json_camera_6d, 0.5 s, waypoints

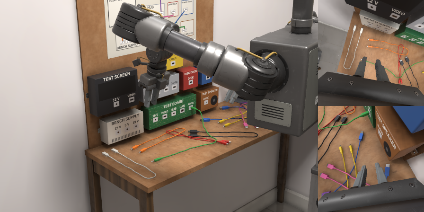R 330 -27 2125, -47 88 1, -52 -28 80, 26. L -31 -13 1673, -16 85 50, 69 -27 67, 26. Base. Camera 780, -2 -94 -35
{"right": {"position": [0.330, -0.027, 2.125], "rotation": [-0.713, -0.372, -0.594, -0.523, -0.282, 0.804], "gripper": 0.026}, "left": {"position": [-0.031, -0.013, 1.673], "rotation": [-0.701, -0.459, 0.546, 0.694, -0.266, 0.669], "gripper": 0.026}, "base": [0.000, 0.000, 0.000]}

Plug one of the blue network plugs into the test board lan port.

{"right": {"position": [0.258, 0.002, 2.041], "rotation": [-0.822, -0.477, -0.311, -0.153, -0.342, 0.927], "gripper": 0.026}, "left": {"position": [-0.031, -0.013, 1.673], "rotation": [-0.701, -0.459, 0.546, 0.694, -0.266, 0.669], "gripper": 0.026}, "base": [0.000, 0.000, 0.000]}
